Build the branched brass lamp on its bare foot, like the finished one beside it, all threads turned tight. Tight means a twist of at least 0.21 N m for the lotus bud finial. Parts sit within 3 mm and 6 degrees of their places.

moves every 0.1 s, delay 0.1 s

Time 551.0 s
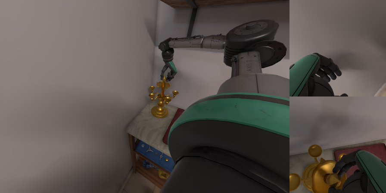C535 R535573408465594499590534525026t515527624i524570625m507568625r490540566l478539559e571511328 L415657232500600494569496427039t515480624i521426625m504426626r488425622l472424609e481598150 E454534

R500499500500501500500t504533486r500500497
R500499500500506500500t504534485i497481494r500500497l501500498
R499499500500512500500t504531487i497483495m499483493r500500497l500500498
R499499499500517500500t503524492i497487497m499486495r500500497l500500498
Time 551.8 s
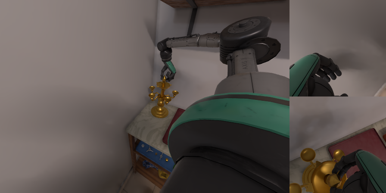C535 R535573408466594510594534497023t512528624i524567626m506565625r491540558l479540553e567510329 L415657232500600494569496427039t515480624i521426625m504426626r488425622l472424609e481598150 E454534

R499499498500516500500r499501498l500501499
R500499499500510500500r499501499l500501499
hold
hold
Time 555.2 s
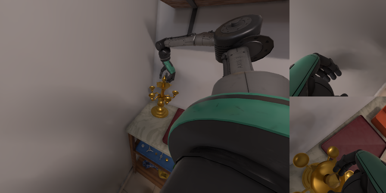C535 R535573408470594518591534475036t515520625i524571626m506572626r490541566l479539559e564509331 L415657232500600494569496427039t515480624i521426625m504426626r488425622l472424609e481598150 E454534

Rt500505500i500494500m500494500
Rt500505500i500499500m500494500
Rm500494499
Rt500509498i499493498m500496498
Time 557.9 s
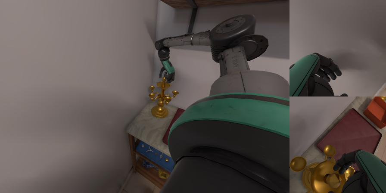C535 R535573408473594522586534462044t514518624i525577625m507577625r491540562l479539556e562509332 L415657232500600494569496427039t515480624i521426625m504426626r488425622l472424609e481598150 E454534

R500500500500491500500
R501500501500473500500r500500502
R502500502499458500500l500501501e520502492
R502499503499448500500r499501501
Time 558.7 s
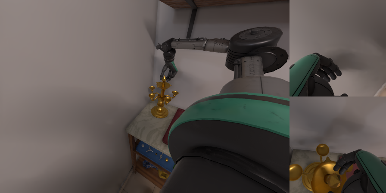C535 R535573409468593485574535558044t515517624i524576625m506577625r490540566l478539559e575514327 L415658232500600494569496427039t515480624i521426625m504426626r488425622l472424609e481598150 E454534

R498500503500441500500
R497500502500441500500
R497500502500442500500
R497500501500442499500
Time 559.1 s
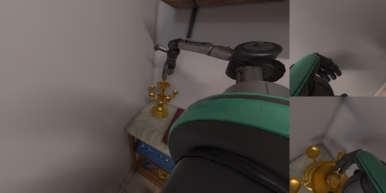C535 R535573409489593466504535594044t515517624i524576625m506577625r490540566l478539559e580522327 L415657232500600494569496427039t515480624i521426625m504426626r488425622l472424609e481598150 E454534

R496500501500445499500
R496500500500450500500
R497500500500464501500
R499500500500483501500
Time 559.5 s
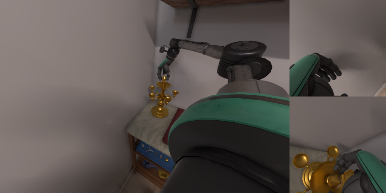C535 R535573409516593468439535571044t515517624i524576625m506577625r490540566l478539559e574522331 L415657232500600494569496427039t515480624i521426625m504426626r488425622l472424609e481598150 E454534

R500500500501495500500
hold
hold
Rt500505500i500495500m500495500
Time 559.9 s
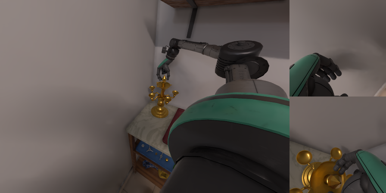C535 R534573409518594470432534565044t515517624i524576625m506577625r490540566l478539559e572522332 L415657232500600494569496427039t515480624i521426625m504426626r488425622l472424609e481598150 E454534

hold
Ri500495500m500495500
Rt500504500i500495500m500495500
Ri500495500m500496500
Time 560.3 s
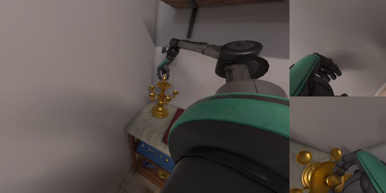C535 R535573409519594470432534565035t515522624i524571625m506572625r490540566l478539559e573522332 L415657232500600494569496427039t515480624i521426625m504426626r488425622l472424609e481598150 E454534

Rt500503500i500495500m500495500
Rt500504500i500495500m500495500
Rt500499500i499500500m500495500
Rt501507499i499496499m500497499
Rt502522494i498490497m499492496r500500497l501500498
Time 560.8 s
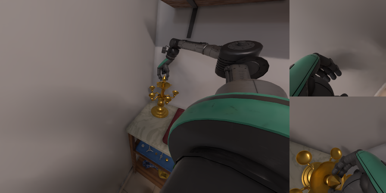C535 R534573409518594470432534565028t515523624i524567626m507566626r490540566l478539559e573522331 L415657232500600494569496427039t515480624i521426625m504426626r488425622l472424609e481598150 E454534

Rt503528491i498487496m499489495
Rt502526491r500500497l501500497
R501499500500506500500t502527491i498485495m500487495r500500497
R502499500500516500500t503530489i498483495m500485494l501500498
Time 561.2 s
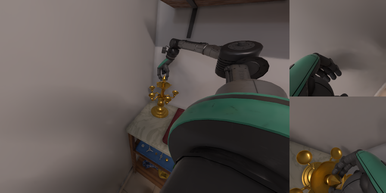C535 R535573409518594470433534566024t515527624i523566625m506565625r490540563l479539557e573522332 L415657232500600494569496427039t515480624i521426625m504426626r488425622l472424609e481598150 E454534

R503499500500525500500t504533487i498481494m499484493r500500497l500500498
R504499500500530500500t506536485i497481493m499482492l500500498
R504498500500533500500r500501497l500500498e510500493
R504498500500534500500t510535486i496481493r500501497l500501498
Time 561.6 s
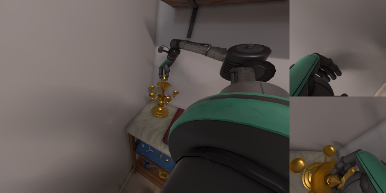C535 R535573409506594465461534586022t510528623i525565625m506566625r490540560l479540554e577524329 L415657232500600494569496427039t515480624i521426625m504426626r488425622l472424609e481598150 E454534

R504498499500533500500l500501498
R504498499500529499500
R503498499500521499500t513534485m499480491r500501499l500501499
R503498499500511499500
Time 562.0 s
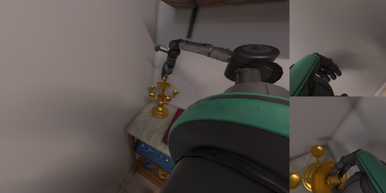C535 R535573409490594466501534594022t509528623i525564625m507566625r490541557l478541552e580524327 L415657232500600494569496427039t515480624i521426625m504426626r488425622l472424609e481598150 E454534

hold
Rt515534485i496481492r500501499
hold
Rt508518495i497490497m499489496
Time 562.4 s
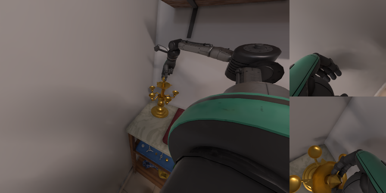C535 R535573409489594467506534594022t509528623i525564625m507566625r490542556l478541551e580523327 L415657232500600494569496427039t515480624i521426625m504426626r488425622l472424609e481598150 E454534

Rt499500500i499500500m500499500r500499501
Rt500499500i500501500m500501500
Rt500499500i500501500m500501500
Rt500499500i500501500m500501500
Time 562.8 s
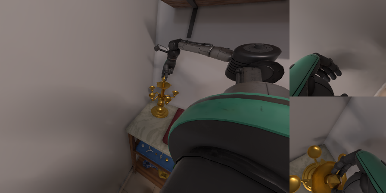C535 R535573409489594467507534594027t509526624i525567626m507569626r490541557l478541551e580523327 L415657232500600494569496427039t515480624i521426625m504426626r488425622l472424609e481598150 E454534

Rt500498500i500501500m500502500
Rt502492500i499507499m500508499r500500502l500499501
Rt504491501i499510499m499508500r500501504l501498505
Rt505494501i498508499m499505500r500499505
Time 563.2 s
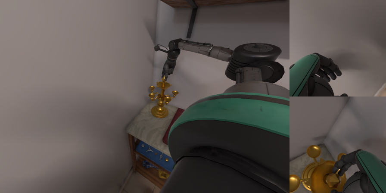C535 R535573409489594467507534594037t510521624i525572625m507574625r490541558l478541552e580523327 L415657232500600494569496427039t515480624i521426625m504426626r488425622l472424609e481598150 E454534

R500500500i499502500r500499503
Rt502499500r500500502l500500502
Rr500500502l500500502
R500500500500497500500t501500500r500499503
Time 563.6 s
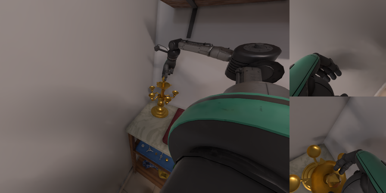C535 R535573409489594467507534594045t514517624i524577625m506577625r490541563l479539557e580523327 L415657232500600494569496427039t515480624i521426625m504426626r488425622l472424609e481598150 E454534

R499500500500493500500r500500502l500500502
R499500500500492500500r500500502
hold
hold
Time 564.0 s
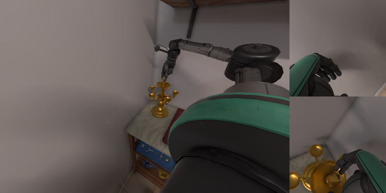C535 R535573409492594466499534594044t515517624i524577625m506577625r490540565l478539559e580523327 L415657232500600494569496427039t515480624i521426625m504426626r488425622l472424609e481598150 E454534

hold
Rt500505500i500495500m500495500
hold
Rt500505500i500495500m500495500
Rt500504500i500495500m500495500
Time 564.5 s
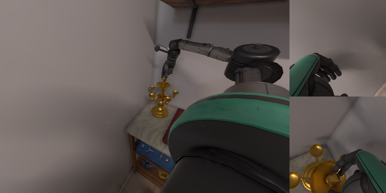C535 R535573409492594466499534594036t515521624i524572625m506572625r490540566l478539559e580523327 L415657232500600494569496427039t515480624i521426625m504426626r488425622l472424609e481598150 E454534

Rt500504500i500495500m500495500
Rt500504500i500495500m500495500
Rt500505500i500501500m500495500
Rt500501500i500499500m500499500
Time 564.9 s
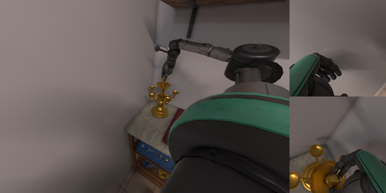C535 R535573409492594466499534594027t515526625i524569626m506567626r490540566l478539559e580523327 L415657232500600494569496427039t515480624i521426625m504426626r488425622l472424609e481598150 E454534

Rt501514496i499492498m500493497r500500499l501500499
Rt502525491i498485496m500488494r500500497l501500497
R500500500500503500500t503526491i498485496m499487494
R500499500500509500500i498485496m499487495r500500497l501500497
R501499499500515500500t503526491r500500497
R501499499500519501500t504527490i497485495m500487495l500500498
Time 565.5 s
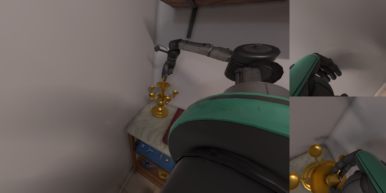C535 R535573409490594466504534594024t514528624i524567625m506566625r491540563l479539556e580523327 L415657232500600494569496427039t515480624i521426625m504426626r488425622l472424609e481598150 E454534

R502499499500521500500t506531488i497483494m500485494r499500497l500500498
R502499499500521500500t508534486i497482494m500483493l500500498
R502499498500520500500t511535485i497481494m499481492r500501497l500501498
R502499498500518500500e497490499
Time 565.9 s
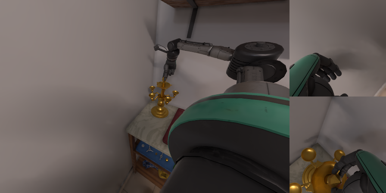C535 R535573409481594470527534590023t510529624i525566625m506566625r490540560l479539554e580522326 L415657232500600494569496427039t515480624i521426625m504426626r488425622l472424609e481598150 E454534

R502499498500513500500t514535485r500501498l500501499
R502499499500507500500
Rt517533485i495481492r499501499l500501499
hold
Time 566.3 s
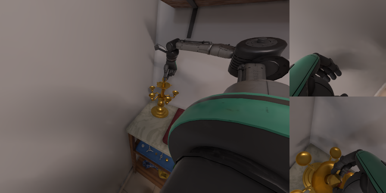C535 R535573409475594475546534582020t507531623i526565626m506567625r490541557l479541552e580519326 L415657232500600494569496427039t515480624i521426625m504426626r488425622l472424609e481598150 E454534

Rt518534485i494481492m500480491r500502499
Rt510518495i497490497m500490496r500501500
Rt499500500i500499500m499500500r500499500
Rt499499500i501500500m499501500
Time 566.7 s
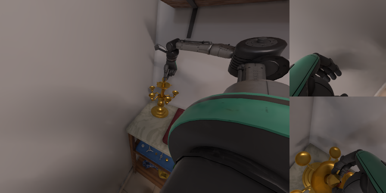C535 R535573409475594475546534582021t509530623i526566625m507566625r490543556l478542551e580519326 L415657232500600494569496427039t515480624i521426625m504426626r488425622l472424609e481598150 E454534

Ri500501500m500502500
Rt500499500i500501500m500502500
Rt500498500i500502500m500503500
Rt503491500i499508499m500508500r500500502l500500502
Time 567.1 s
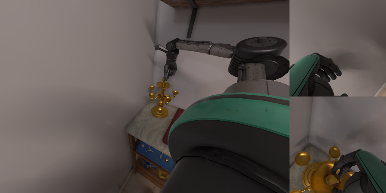C535 R535573409475594475547534581026t507527623i527568626m506569625r490541556l478542551e580519326 L415657232500600494569496427039t515480624i521426625m504426626r488425622l472424609e481598150 E454534

Rt505490500i498509499m500508500r500499506l500499503
Rt506493501i497506500m500505500r500500505l501498506
Rt504497501r500500503
Rr500500502l500500503
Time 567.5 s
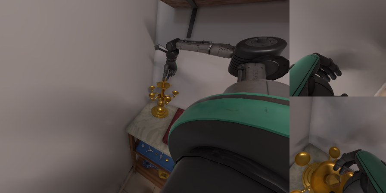C535 R535573409475594475547534581044t513518624i525577625m506577625r490541562l479540556e579519326 L415657232500600494569496427039t515480624i521426625m504426626r488425622l472424609e481598150 E454534

Rt501500500m501500500r500500502l500500502
Rt501500500i500499500r500500502
Rr500500502
Rr500500502l500500501
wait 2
R500490500
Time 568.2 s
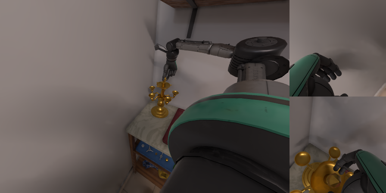C535 R535573409475594475547534581044t515517624i524576626m507576625r490541565l478540559e579519326 L415657232500600494569496427039t515480624i521426625m504426626r488425622l472424609e481598150 E454534

R500480500
R499473500
R499473497
R497474487
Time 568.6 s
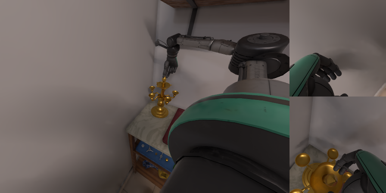C535 R535566409475594475547534581044t515517624i524576626m507576625r490541566l478540559e578517326 L415657232500600494569496427039t515480624i521426625m504426626r488425622l472424609e481598150 E454534

R496477475
R495484465
R495491461e519500483
R495496467
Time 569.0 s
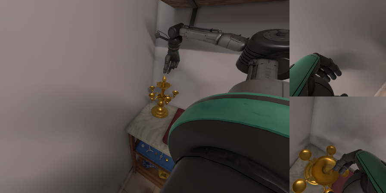C535 R534557400475594476547534582044t515517624i524576626m507576625r490541566l478540559e583516321 L415657232500600494569496427039t515480624i521426625m504426626r488425622l472424609e481598150 E454534

R496498476
R498500487
hold
R500500500499500500500
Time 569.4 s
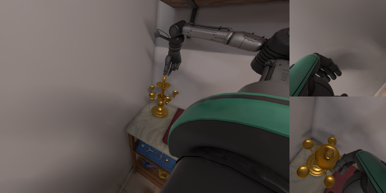C535 R532556390475594476547534582044t515517624i524576626m507576625r490541566l478540559e588514316 L415657232500600494569496427039t515480624i521426625m504426626r488425622l472424609e481598150 E454534

hold
hold
hold
hold
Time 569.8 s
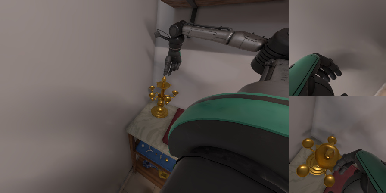C535 R532556389475594475547534581044t515517624i524576626m507576625r490541566l478540559e588514316 L415657232500600494569496427039t515480624i521426625m504426626r488425622l472424609e481598150 E454534

hold
hold
hold
hold
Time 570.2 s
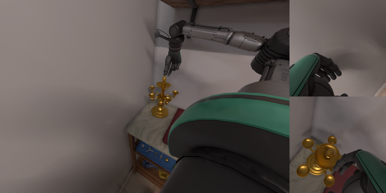C535 R532556389475594475547534581044t515517624i524576626m507576625r490541566l478540559e588514316 L415657232500600494569496427039t515480624i521426625m504426626r488425622l472424609e481598150 E454534

hold
hold
hold
hold
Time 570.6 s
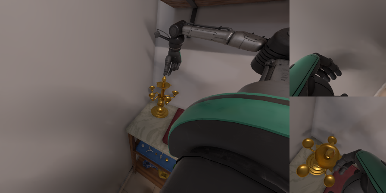C535 R532556389475594475547534581044t515517624i524576626m507576625r490541566l478540559e588514316 L415657232500600494569496427039t515480624i521426625m504426626r488425622l472424609e481598150 E454534

done
